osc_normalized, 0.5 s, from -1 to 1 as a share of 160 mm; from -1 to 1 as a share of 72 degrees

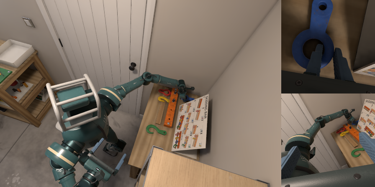R 288 -79 1345, -1 98 -21, 98 -3 -18, 110. L 501 690 880, 41 9 -91, 22 -98 0, 21. Base. Camera 440 -205 2063, -22 52 -83, 87 48 7

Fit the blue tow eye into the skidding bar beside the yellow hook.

[0.000, 0.000, 0.000, 0.000, 0.000, 0.000, -1.00, -0.350, -0.322, 0.423, -0.003, -0.002, 0.001, 1.00, 0.000, 0.000, 0.000]
